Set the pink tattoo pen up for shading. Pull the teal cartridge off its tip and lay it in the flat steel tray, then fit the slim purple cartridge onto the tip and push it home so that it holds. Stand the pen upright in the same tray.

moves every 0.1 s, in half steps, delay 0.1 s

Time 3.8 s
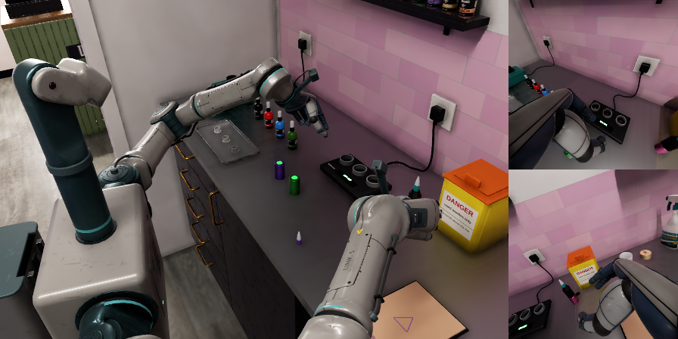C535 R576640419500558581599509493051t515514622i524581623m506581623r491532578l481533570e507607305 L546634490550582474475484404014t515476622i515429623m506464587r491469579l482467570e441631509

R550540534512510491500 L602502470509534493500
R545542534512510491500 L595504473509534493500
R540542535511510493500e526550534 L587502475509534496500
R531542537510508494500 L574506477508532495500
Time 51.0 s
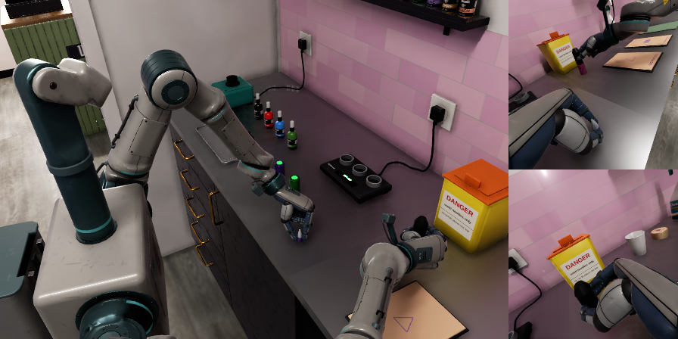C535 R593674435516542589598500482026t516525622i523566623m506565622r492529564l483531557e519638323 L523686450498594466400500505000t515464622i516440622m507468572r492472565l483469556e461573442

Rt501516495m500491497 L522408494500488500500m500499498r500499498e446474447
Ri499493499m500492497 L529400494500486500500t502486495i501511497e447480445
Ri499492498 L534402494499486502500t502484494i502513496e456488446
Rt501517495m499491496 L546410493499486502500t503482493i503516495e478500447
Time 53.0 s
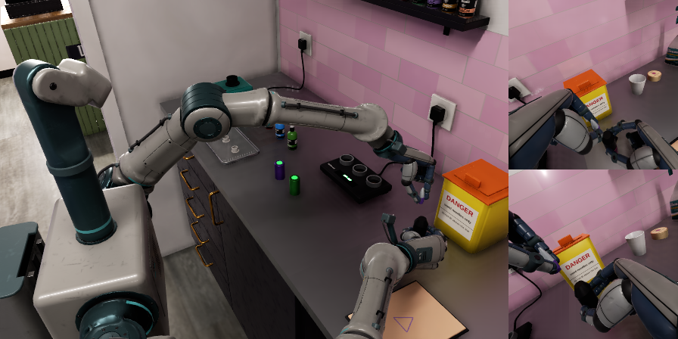C535 R593674435516542589598500482026t515524622i523566623m506565622r492529564l483531557e519638323 L591651439512594468407500463000t516463622i516441622m507467570r492471564l483469556e478587434

Lt502492497i501505499
Lt501491497
Rt502521493 Lt501490496i501507498
Rt501520494i499490498m500490496 L500502500t501489496i501508498
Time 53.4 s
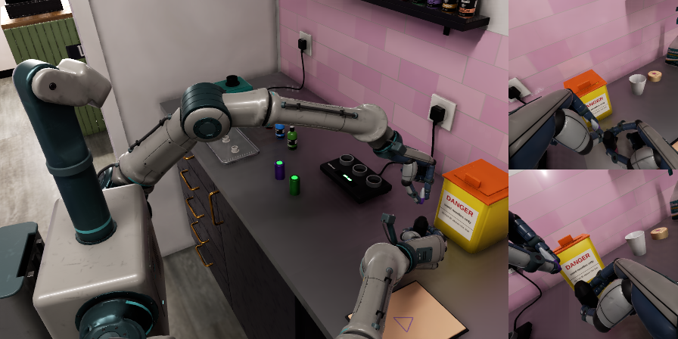C535 R593674434516542589598500482026t515525622i523566623m506565622r492529564l483531557e519638323 L591651439513594469407500463000t516464622i516440622m507467570r492471564l483469556e478587434

Rt501519494i499491498 L503512495t501488496i502510497
Rt501518494 L506526490
Rt501517495i499492498m500491497 L507534488i501511497
L504534489500498500500
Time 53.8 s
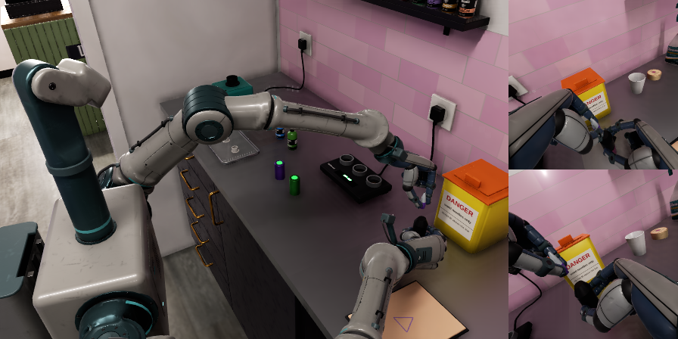C535 R593674435516542589598500482026t515524622i524566623m506565622r492529564l483531557e519638323 L592655438513594468407500463000t517463622i517439622m507467570r492471564l483469556e479588434

L501528494
L502520497t500490497
L501516498
Rt501519494 L500514500
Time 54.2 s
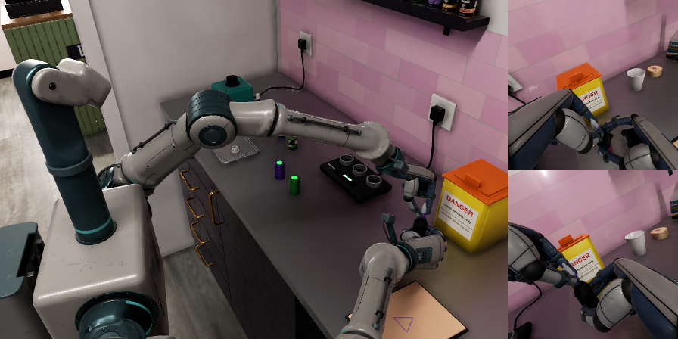C535 R593674435516542589598500482026t515524622i524566623m507565622r492529564l483531557e519638323 L592660437513594469407500462000t516463622i516439622m507467570r492471564l483469556e480590433

L500510500
L500508500t501487495i502514496
Lt501485493i503516495
Rt502519494i499491498m499490496 Lt501482492i503518494
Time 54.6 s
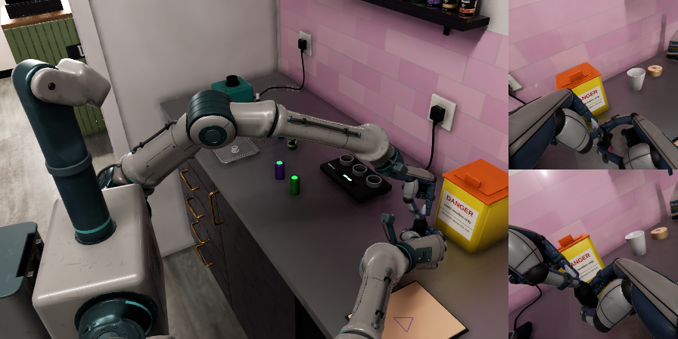C535 R593674435516542589598500482026t515524622i524566623m507565623r492529564l483531557e519638323 L592661437514594469408501462000t516463622i516440622m507467570r492471564l483469556e481591433

Lt502479491i504522493
L500504500t502477489i504524491
Rt502520494 L500500500
Rm500490496 L500496500t500479491i499520492
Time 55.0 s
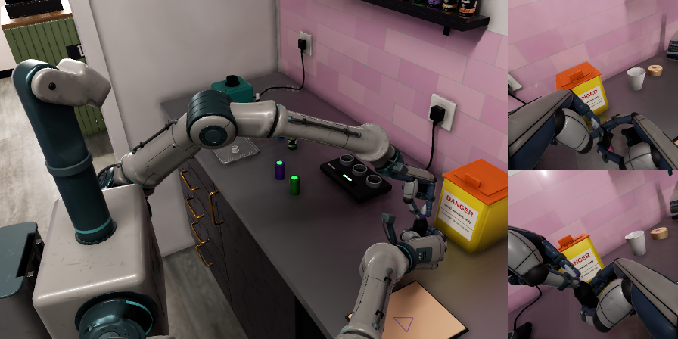C535 R593674435516542589598500482026t515524622i524566623m506565622r492529564l483531557e519638323 L592661437513594469408500462000t516462622i519441622m507467570r492471564l483469556e481591433

L500494500t503481492i502520493
Lt503486495i502514496
Lt504488496i502512497
Lt504486494i502514496
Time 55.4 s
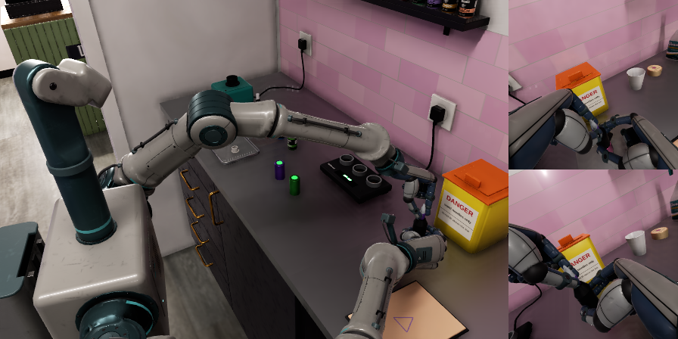C535 R593674435516542589598500482026t515524622i524566623m507565622r492529564l483531557e519638323 L592660436513594469407500462000t514463622i516441622m507467570r492471564l483469556e480591433

Lt504484494
R500502500t502517495i499493498m499492497r500500499 Lt503487495i502511497
Rt501506499i499497500m500497499 L500500500t501495498i501504499
Rt500499500i500501500m500501500r499500500l500500499 L500502500t500501500i500499500r500500501
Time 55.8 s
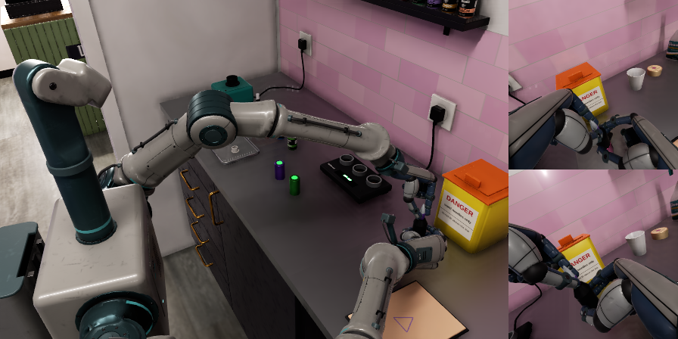C535 R593674435516542589598500482026t515524622i524566623m507565622r492529564l483531557e519638323 L592660437513594469407500462000t515463622i517441622m507467570r492471564l483469556e480591433

Rt500497500i500503500m500503500r499500500l500500499 L500502500t500503500i499497501r500500499
Rt500496500i500505500m500505500r500500499l500500501 Lt500504500i499496501r500500499
Rt500486500i500517500m500518500r500501506l500500506 Lt501515500i499485501m500499507r500500504l500500502
Rt500488500i500516500l500500509 Lt501520500i499479501r500501506l500501506
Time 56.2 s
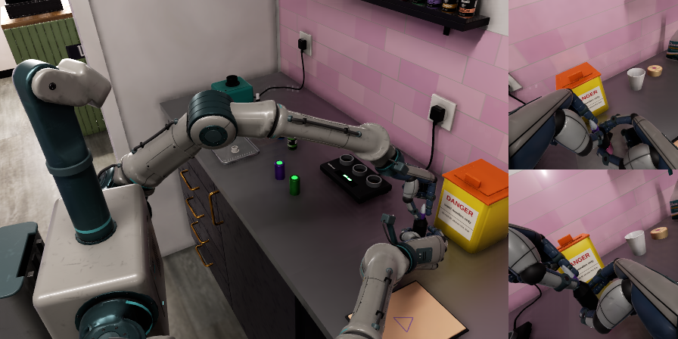C535 R593674435516542589598500482035t515520622i524570623m507570623r492529564l482531556e519638323 L592661437513594469408500462000t514467622i516437622m507467570r492471564l483469556e481591433

Rt500492500l500501510 Li499485500m499498511r499499509l500500510
R499498497r500502507l500501505 L500502500m499498506r499499505
R495496481r500502507l500502504 L499506502497500498500m500497505r500499503l500499504
R493492461r500500504l500501502 L501510503494500499500m500499503r500499503l500499502
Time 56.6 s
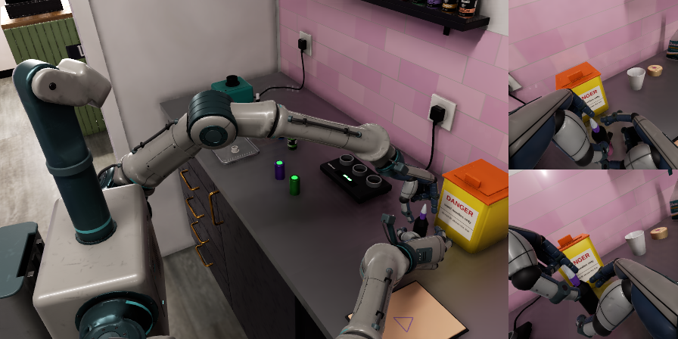C535 R593674434516542589598500482060t515510622i524585623m507585623r492530574l482532566e519638323 L592661437513594468407500462028t515485622i515419623m506465581r492471574l483469565e481591433

R491486437r499500503l500500504 L502514504490500497500m500499503r500499503l500499502
R489480421 L502518504489500496500l500499502
R488472411r500501501 L500518504489502496500m500499502r499499502l500499504
R490464408 L500514504490500494500m500500502
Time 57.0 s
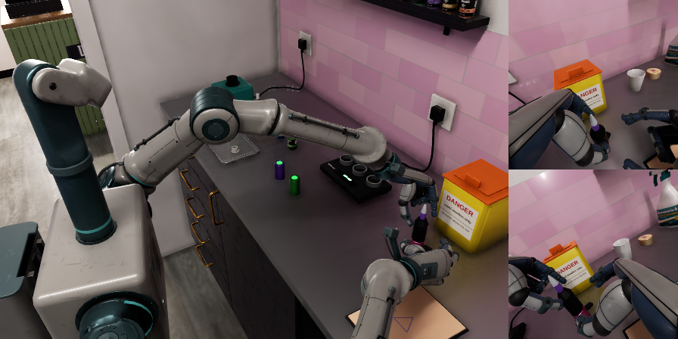C535 R591671419517542589598500482060t515510622i524585623m507585623r491531578l482532570e516636311 L593664437515591461407500462030t515486622i515419623m506464584r492470577l482468567e481591438

R491456406 L499514502490500494500
R490454408 L498514499490500497500m500500502
R493454410 L499514502490500497500l500500501
R494456415e449470444 L501514503490500497500
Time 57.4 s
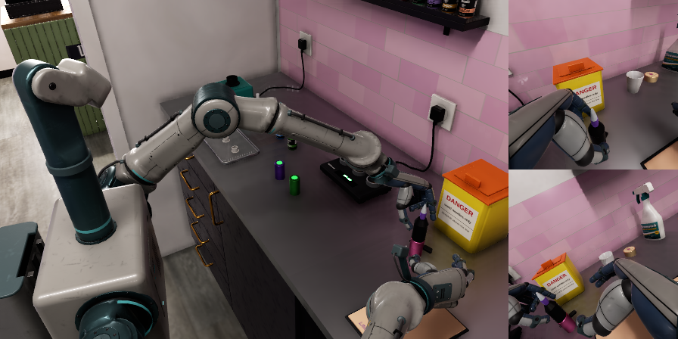C535 R588661399517542589598500482060t515510622i524585623m507585623r492531578l482532570e506628295 L593667437519587455407500462030t515486622i515419623m506464586r491469578l482468570e481592445

R495466434 L501514503490500497500
R497478454 L499514502490500497500
R498488476 L499512502493500496500
L501508503495500497500
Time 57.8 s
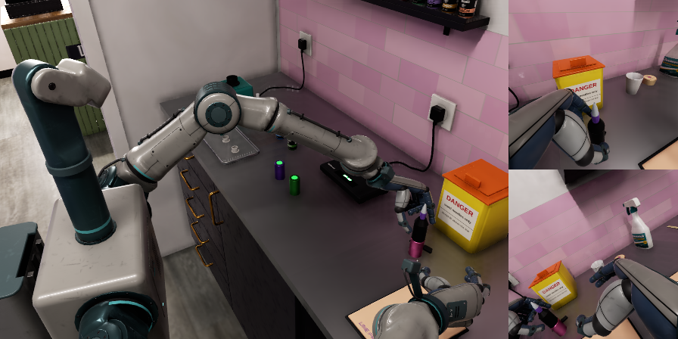C535 R587654386516542589598500482060t515510622i524585623m507585623r492531578l482532570e497623285 L592670437521583448407500462030t515486622i515419623m506464587r491469579l482468570e481594452

L502504501
hold
hold
hold
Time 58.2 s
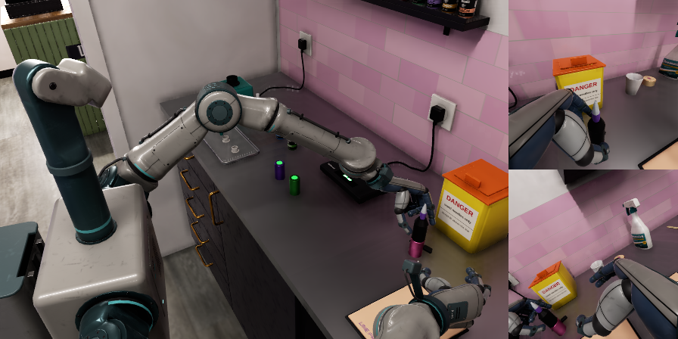C535 R587654385516542589598500482060t515510622i524585623m507585623r492531578l482532570e497622285 L593671437522582447407500462030t515486622i515419623m506464587r491469579l482468570e481595454

hold
L499500502t500490500i500513500
L499498502t500488500i500514500
Li500512500
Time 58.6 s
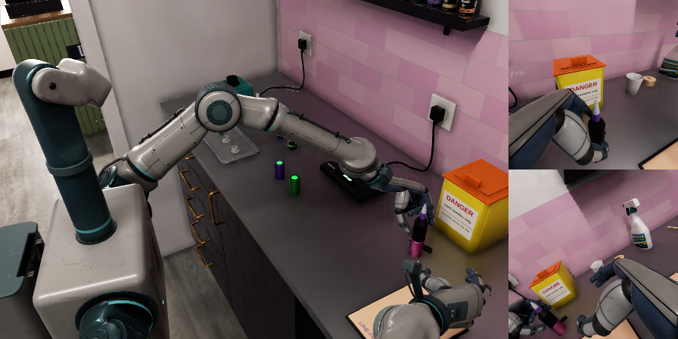C535 R587654385516542589598500482060t515510622i524585623m507585623r492531578l482532570e497622285 L593671438522582447407500462022t515482622i515426623m506464587r491469579l482468570e481595454

hold
Lt500502500i500501500
Lt500497498i502514498m500501498r500500498l501500499
Lt502483493i504526493m500502496r501501496l501501496
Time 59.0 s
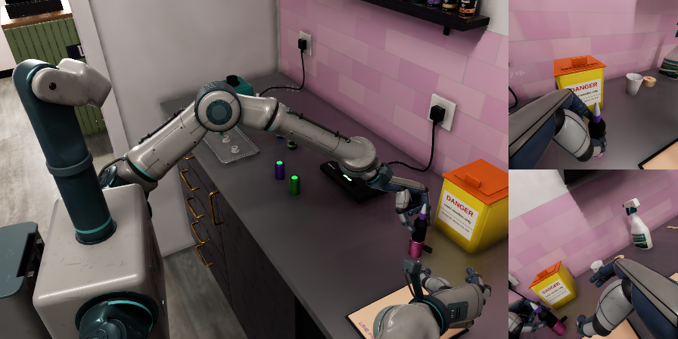C535 R587654385516542589598500482060t515510622i524585623m507585623r492531578l482532570e497622285 L593671438522582447407500462014t515477622i515432623m506464587r491469579l482468570e481594454

Lt503475490i506531490m500502496
Lt503476491i504523492m500502496r500501496l501501496
Lt502475493i504525492m500502496r500501496l501500496
Lt502479494i504522493m500502496r500501496l501500496
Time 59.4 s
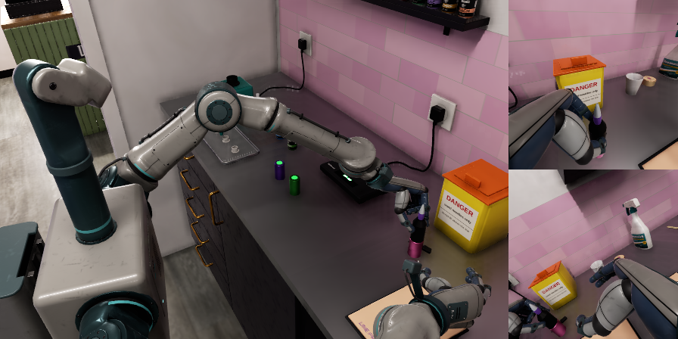C535 R587654385516542589598500482060t515510622i524585623m507585623r492531578l482532570e497622285 L593671438521582447407500462011t515478621i516437622m506466582r492470574l483469565e481594454

Lt502481495i500521494m500501496r500501496l501500496
Lt504485497i495513496m500501496r500501496l501500496
Lt506488498i499509498m500501496r500501496l501500496
Lt505490498i501505499m500501496r500501496l500500497
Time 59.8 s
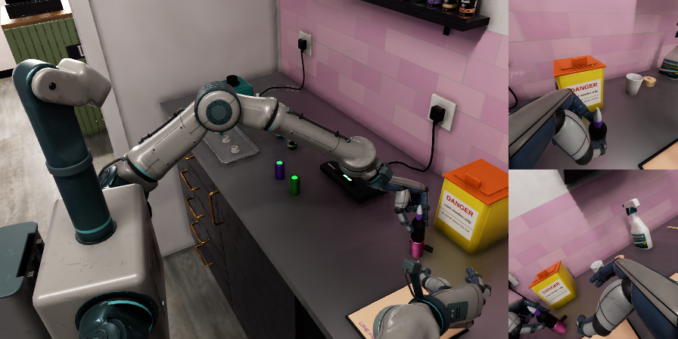C535 R587654385516542589598500482060t515510622i524585623m507585623r492531578l482532570e497622285 L593670438522582447407500462011t514480622i516439622m506468577r492471570l484469560e481594454

Lt503492498i500504499m500500497r500500496l500500499
Lt501493499i500503500m500499499r500499498l500500502
L500496500t500494499m500498502r500499500l500500504
L500488500t500489498i501507499m500499502
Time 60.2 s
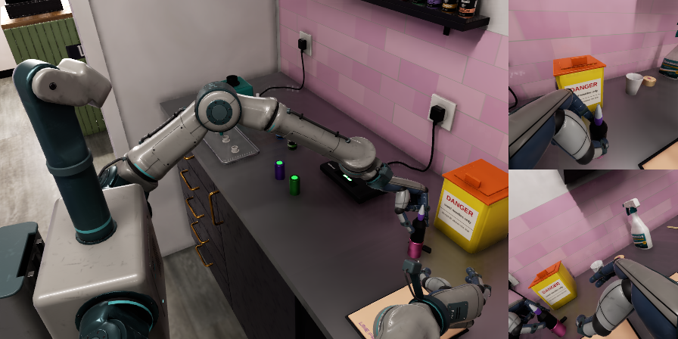C535 R587654385516542589598500482060t515510622i524585623m507585623r492531578l482532570e497622285 L593671438521582447407500462012t517480622i516438622m507468574r492471567l484469558e481594454

L500478500t500486497i501509498m500500499r500500498l500500501
L500474500t501485497m500500497r500500496l501500499
L498476499t501489497m500500496l501500498
L498486499i501509498r500500496
